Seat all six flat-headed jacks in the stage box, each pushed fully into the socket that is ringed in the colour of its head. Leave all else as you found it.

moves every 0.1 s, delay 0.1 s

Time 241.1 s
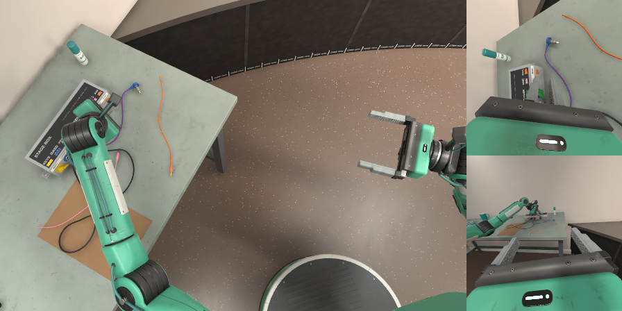C572 R573676317405508529529496596110e678748296 L412718356490575565553559440020e449706236

L513488513494520522500
L513491513494521522500
L513493514494521522500
L512495514493520522500
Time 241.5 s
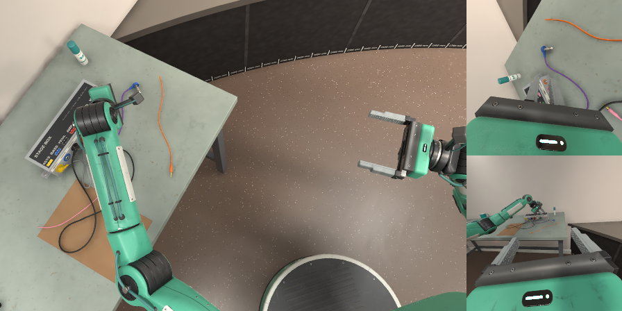C572 R573676317405508529529496596110e678748296 L417714362485577562512564424020e451701242

L513497514492520521500
L512499514492521521500
L511502514492521521500
L510504513492521521500
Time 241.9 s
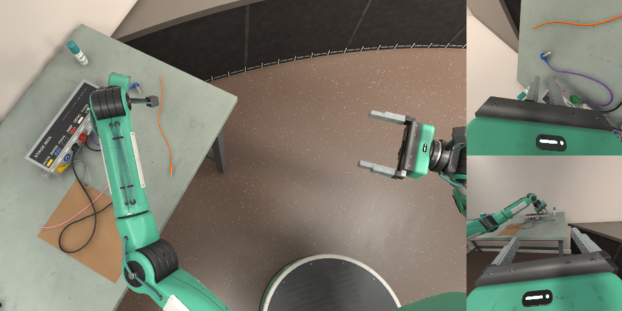C572 R573676317405508529529496596110e678748296 L422714369479578559469552420020e455697248

L511506512492521520500
L510508511491521520500
L509509510491520520500
L508511509490520520500e511495511
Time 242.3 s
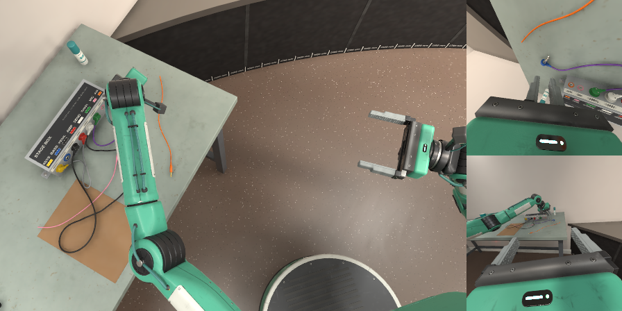C572 R573676317405508529529496596110e678748296 L426717374474579556434527430020e459695254

L506512507491519518500e509496511
L504508504493514513500
L503505502495509508500
L503501500498505504500
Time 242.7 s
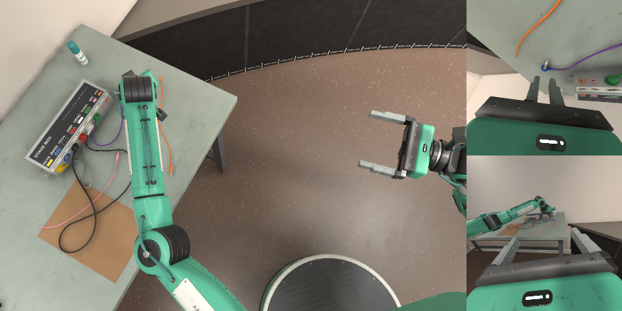C572 R573676317405508529529496596110e678748296 L428722377469579553415502447020e462694257

L502500499
hold
hold
L499503501500499500500
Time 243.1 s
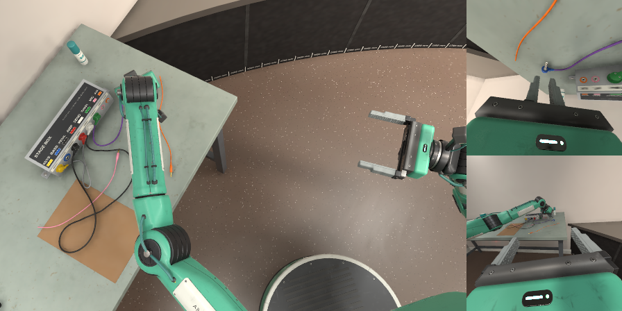C572 R573676317405508529529496596110e678748296 L428723377469579553414500449020e462694257

L498509502
L496516505
L494520506
L496519505
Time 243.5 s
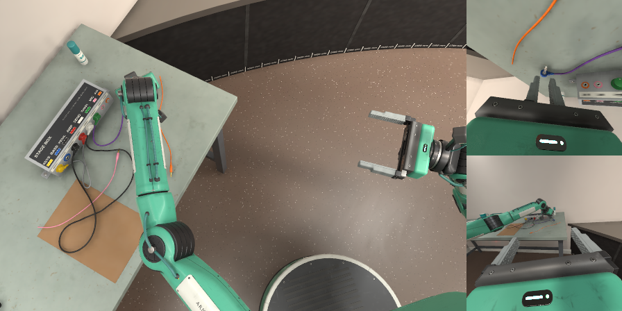C572 R573676317405508529529496596110e678748296 L426728379468579553414500449020e464695259

L498516501
L500510499
L501506499
hold
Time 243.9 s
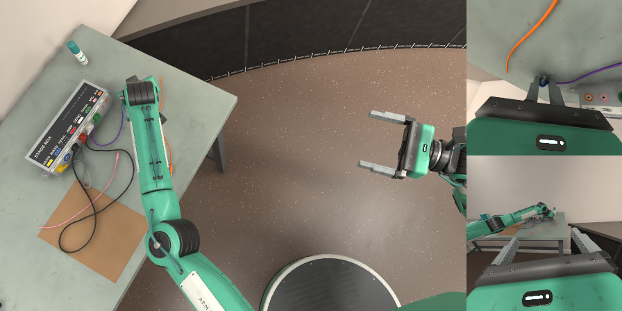C572 R573676317405508529529496596110e678748296 L425734380468579553414500449020e467697261

hold
hold
L500498498500499500480
hold
hold
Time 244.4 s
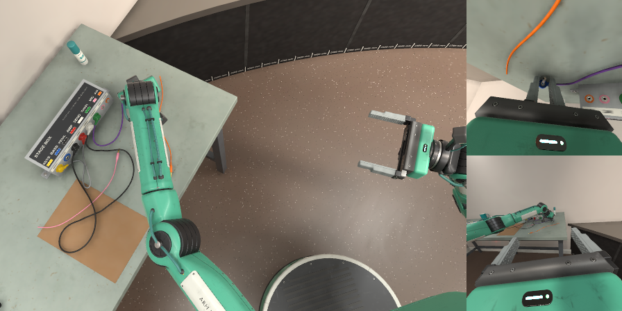C572 R573676317405508529529496596110e678748296 L425735381468579553414500448011e467698261

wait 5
L501499498
hold
hold
hold
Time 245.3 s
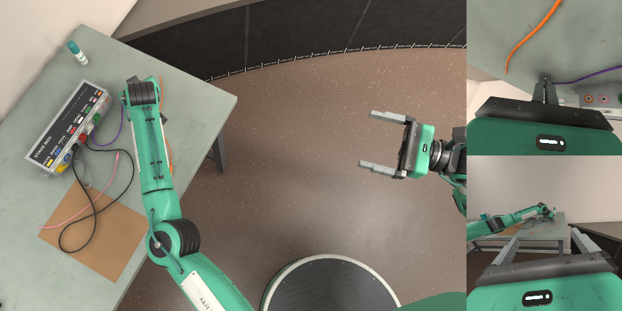C572 R573676317405508529529496596110e678748296 L425735380468579553415500448004e467698261

L504495496500501500500
L508491493500502500500
L516487487500503500500
L524486481500504500500
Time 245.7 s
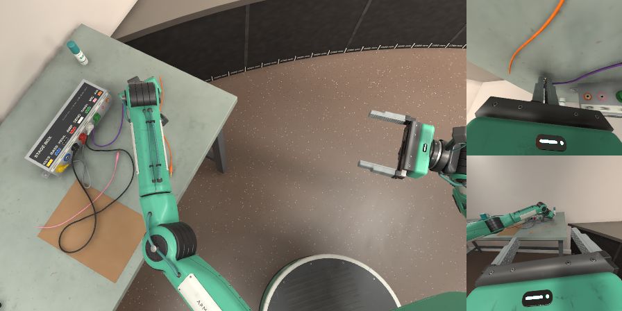C572 R573676317405508529529496596110e678748296 L427733379469579553414500450004e465698259

L530489477500505500500e478506475
L533493475500504500500
L534497474500504500500
L534501475500504499500
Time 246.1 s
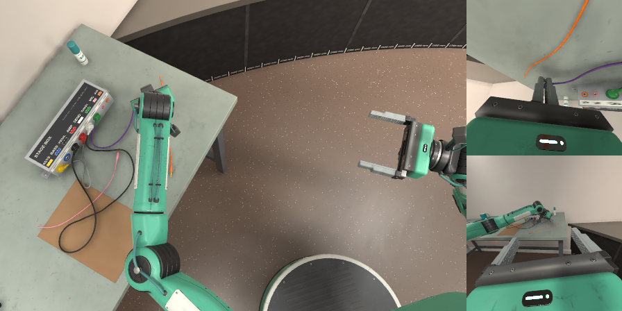C572 R573676317405508529529496596110e678748296 L440729369471578555411499455004e455701248

L533504476499504499500
L531507477499504500500
L525509482500503500500
L518510487500503500500
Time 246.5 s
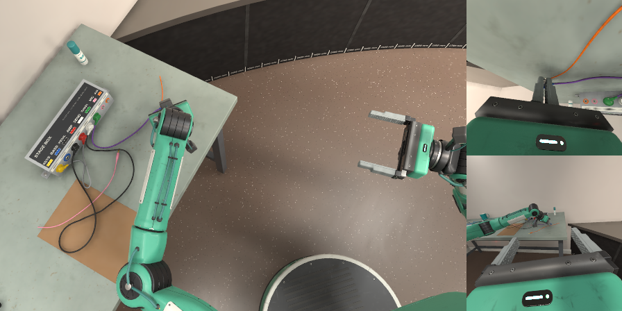C572 R573676317405508529529496596110e678748296 L453731360475579556408499460004e450705239

L510508493
L504504497500502500513
L502501499
hold
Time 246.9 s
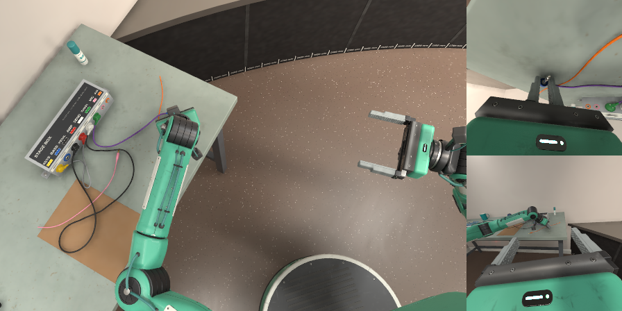C572 R573676317405508529529496596110e678748296 L457734357476579557407499463017e449707236

L501499499
hold
hold
L501495499
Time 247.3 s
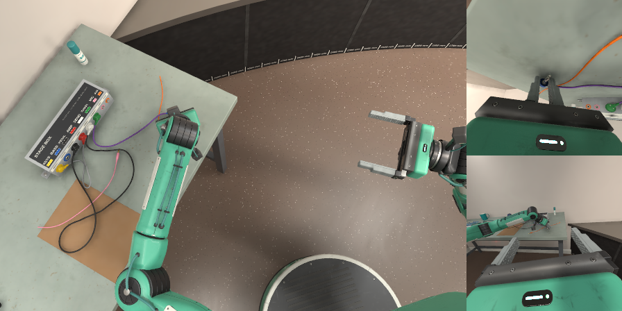C572 R573676317405508529529496596110e678748296 L457735357477579557407500463017e449707236

L501491499500499499500
L501485499499496494500e501491506
L500482500498492488500
L499481500496486482500
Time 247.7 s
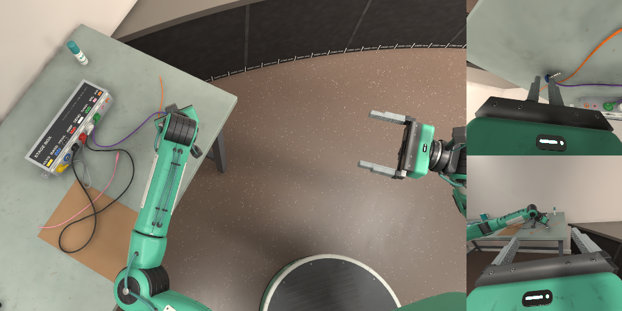C572 R573676317405508529529496596110e678748296 L457731357479581555409505459017e449706237

L498485500495482478500
L497487501494480476500
L497489501493479476500
L497489501491479477500
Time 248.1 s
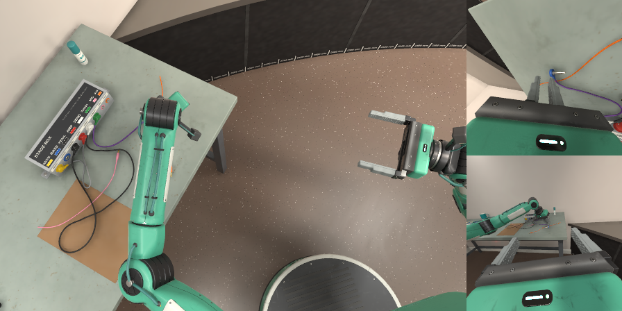C572 R573676317405508529529496596110e678748296 L455725358493589545428527436017e452703243

L497491501490479478500
L497493501489478479500
L497495501488478480500
L498496500488478481500
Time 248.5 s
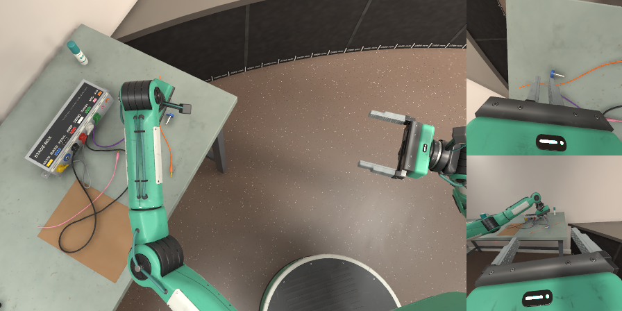C572 R573676317405508529529496596110e678748296 L454722358511594532463534413017e457699251

L499498500488480483500
L499498500490485488500
L500499499493490492500
hold
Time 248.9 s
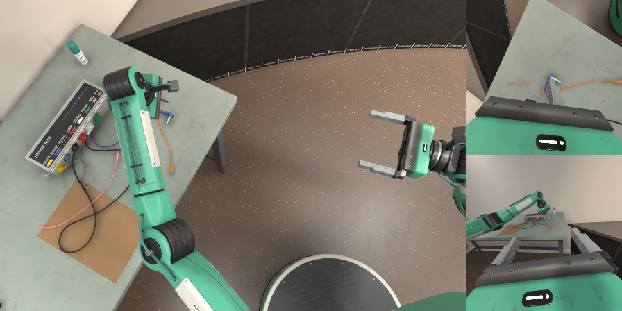C572 R573676317405508529529496596110e678748296 L453721359525594522494524403017e464693260

hold
hold
L501499499500500500500
hold
hold
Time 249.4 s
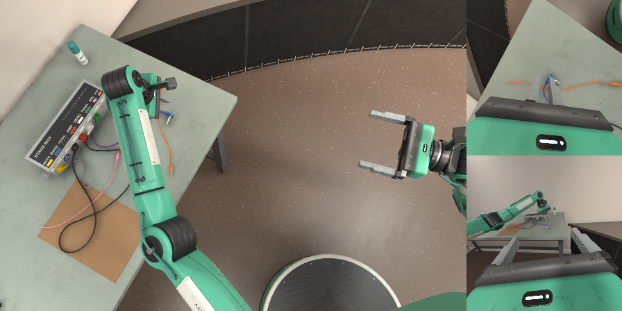C572 R573676317405508529529496596110e678748296 L453721359526594521497522403017e465692261

L500499498500503501500
L499501497500506501500
L499503496501511502500
L498504495501515503500
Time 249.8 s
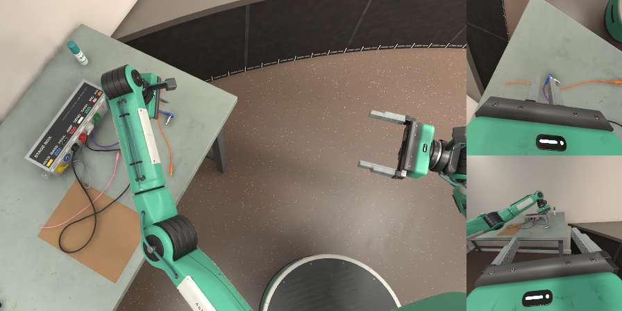C572 R573676317405508529529496596110e678748296 L452722359527594519491522403017e466691262

L497506494501517503500
L498508495500516502500
L500514496500511502500
L503517498500506501500
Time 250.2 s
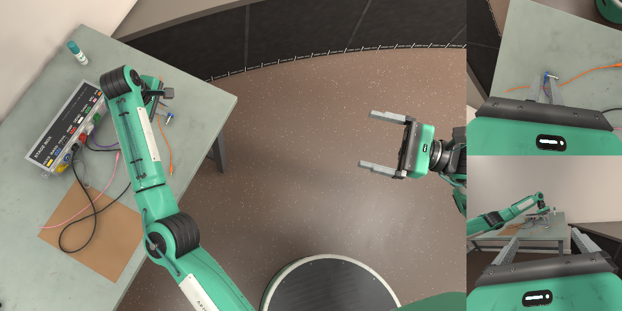C572 R573676317405508529529496596110e678748296 L451725357527595514470523407017e468690263

L503518498
L503514499
L503510499
L502506499
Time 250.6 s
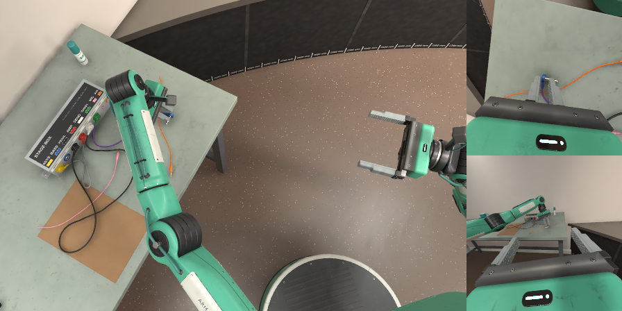C572 R573676317405508529529496596110e678748296 L452732357527595513465522409017e468694263

hold
hold
L501499499500500500482
hold
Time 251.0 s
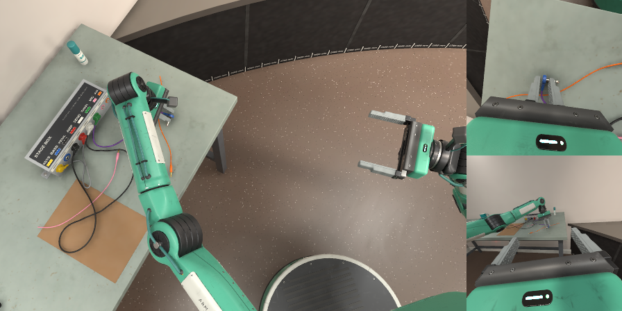C572 R573676317405508529529496596110e678748296 L452734357527595513465522409017e468695263

hold
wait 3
L501495498501500501500
L501490498502502501500
L498479496505507501500e493492495
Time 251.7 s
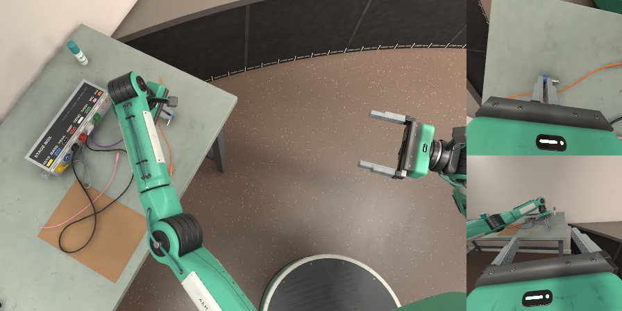C572 R573676317405508529529496596110e678748296 L452733357527595513465522409006e468695263

L494470493509513502500
L486465488513518503500
L481467483516522504500
L474470479517523505500
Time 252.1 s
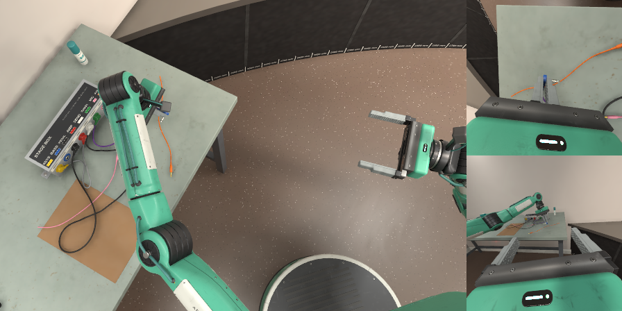C572 R573676317405508529529496596110e678748296 L449722355526594520449531420006e462693257

L469475475516523506500
L465481472516522506500
L463486471515520507500
L462491470515519508500e479502468
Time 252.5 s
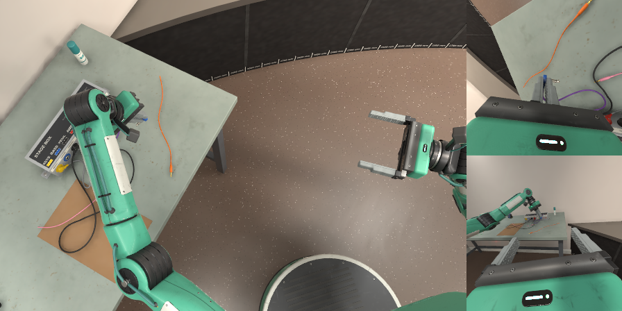C572 R573676317405508529529496596110e678748296 L437712345527590533423541451006e451694244

L462494471514519508500
L461499470514519509500
L461503471515518509500
L461507472515518510500
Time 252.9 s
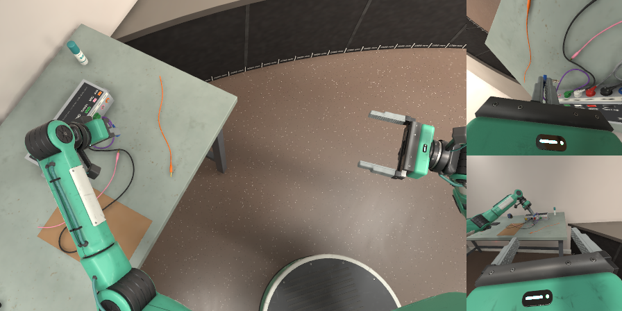C572 R573676317405508529529496596110e678748296 L420710333528586543409538483006e443695230

L462511474515518511500
L464516476516518513500
L466521479516518514500
L472525484516518515500
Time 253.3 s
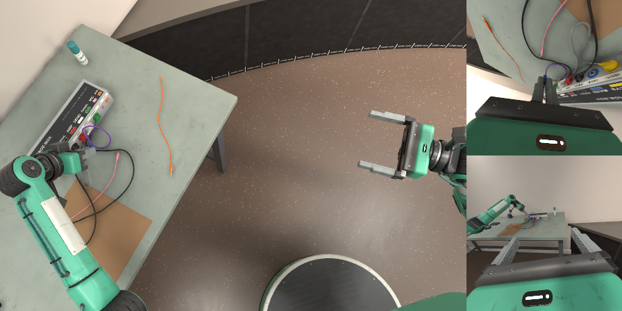C572 R573676317405508529529496596110e678748296 L404715322528579555404523515006e439699218

L478527490515517514500
L486522494512513511500
L492514497508508507500
L498506499504503504500
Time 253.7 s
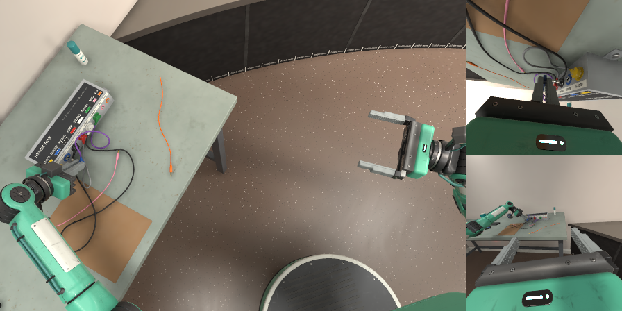C572 R573676317405508529529496596110e678748296 L393726317528572564409500541006e439705213

L500501499501501502500
L501499499
hold
hold
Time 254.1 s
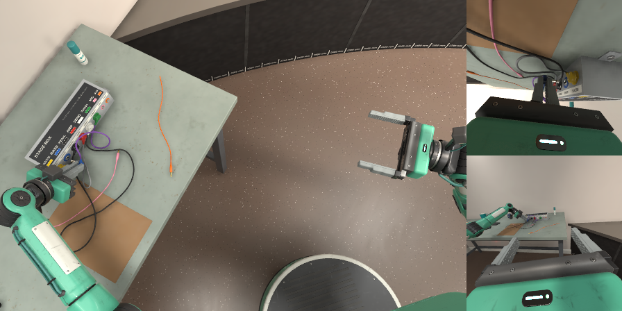C572 R573676317405508529529496596110e678748296 L392728317528571565410495544006e439706213

hold
L502498500
hold
L502498500
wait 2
L501498499500500500508
